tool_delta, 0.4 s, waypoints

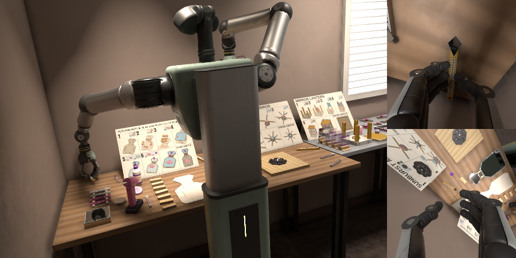R 195 152 1551, -1 100 -1, -31 -1 -95, 33, tips 0 -27 145, 23 25 147, 0 25 147, -23 25 147. L -634 574 1420, 0 100 0, -82 0 -57, 8, tips 0 14 144, 23 -12 146, 0 -12 146, -23 -12 146. Base. Camera 605, -2 25 97, 99 10 0

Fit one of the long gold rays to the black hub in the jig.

R500500500500500500501t500500500i500500500m500500500r500500500 L541488471500500500492t500477487i500513495m500511495r500511495 B500500500
